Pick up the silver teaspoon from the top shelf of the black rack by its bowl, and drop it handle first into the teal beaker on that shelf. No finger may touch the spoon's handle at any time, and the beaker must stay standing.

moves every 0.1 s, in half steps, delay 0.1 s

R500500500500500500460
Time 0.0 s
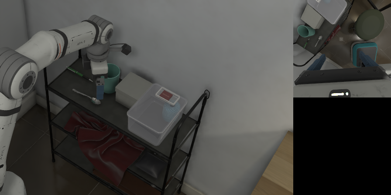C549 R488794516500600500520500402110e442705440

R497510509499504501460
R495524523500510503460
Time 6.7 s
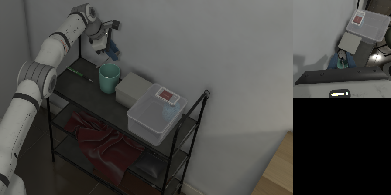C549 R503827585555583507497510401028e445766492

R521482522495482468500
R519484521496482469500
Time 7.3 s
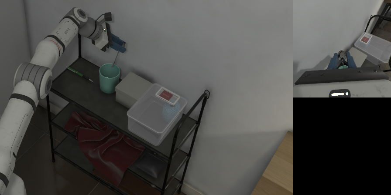C549 R509823591577562514517501402028e441770494

hold
R500498500501498499500
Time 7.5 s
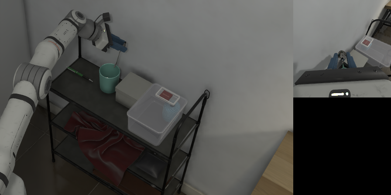C549 R510823592580558516520500402028e441771494

hold
hold
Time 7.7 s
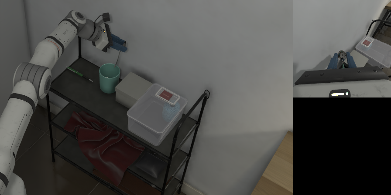C549 R509823592580558517520500402028e441770494

hold
R494518497499500499500
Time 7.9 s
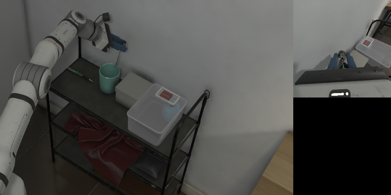C549 R509823592580558517520500402028e441770494

R489538498
R483558498
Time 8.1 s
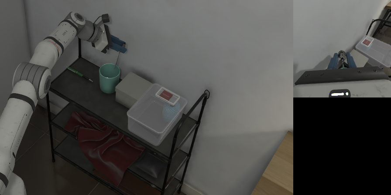C549 R509826592580557517521500402028e441770494

R480568495
R479574494
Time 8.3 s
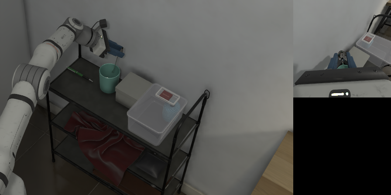C549 R507832592580557516520499402028e440772494

R480572495
R483558498
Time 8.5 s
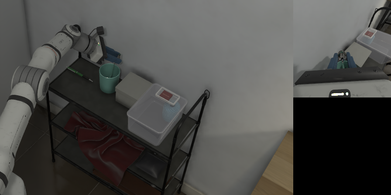C549 R504841591580557516520499402028e439775495

R486544498
R490528499
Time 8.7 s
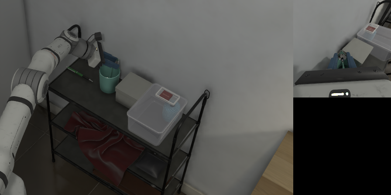C549 R503847591580557516520499402028e438778496

R494518497
R499508499
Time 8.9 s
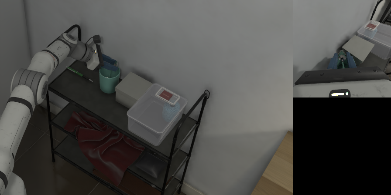C549 R502849590580557516520499402028e437780496

hold
R500500500
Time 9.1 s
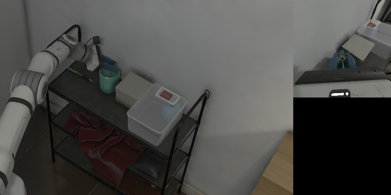C549 R502850590580557516520499402028e437780496

hold
R500498500500502500521
R500498500
hold
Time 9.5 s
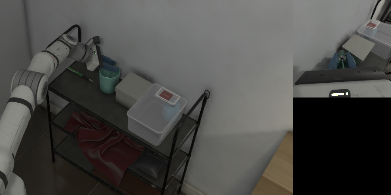C549 R502850590580557516520499402030e437781496

hold
R499498499
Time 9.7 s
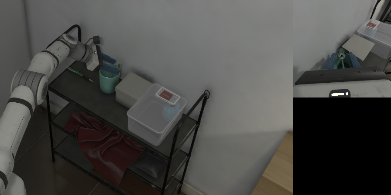C549 R502850590580557516520500402048e437781497

R491484497
R481466496
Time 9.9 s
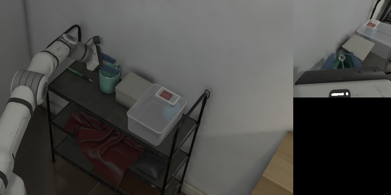C549 R502850590580557516520499402049e437781497

R470444494
R460432493
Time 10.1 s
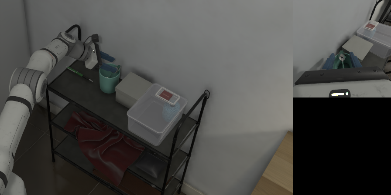C549 R500847590580557516520500402049e436777496

R452428490
R450432489500500500500
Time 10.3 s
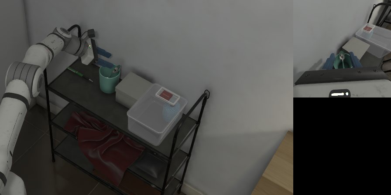C549 R496839589580557516520500402049e434770495

R459444492
R467458494
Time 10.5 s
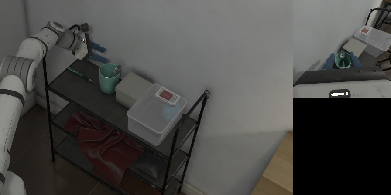C549 R490832588580557516520500402049e431762493

R481478496
hold
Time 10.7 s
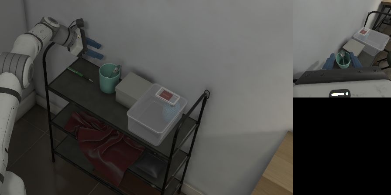C549 R486827587580557516520500402049e429758492

hold
hold
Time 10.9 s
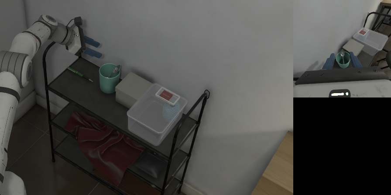C549 R486826587580557516520500402049e428757492

hold
hold
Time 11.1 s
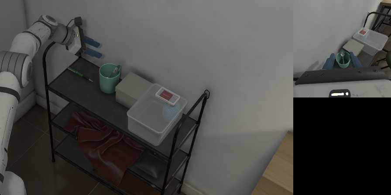C549 R486826587580557516520500402049e428757492

hold
hold
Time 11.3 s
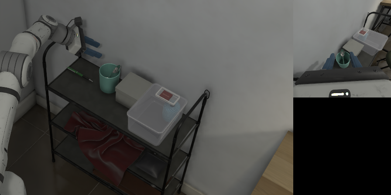C549 R486826587580557516520500402049e428758492

hold
hold
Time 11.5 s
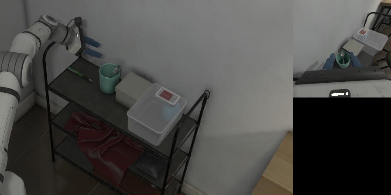C549 R486826587580557516520500402049e428758492

hold
hold
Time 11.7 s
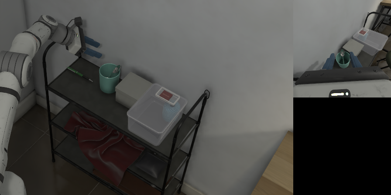C549 R486826587580557516520500402049e428758492

done
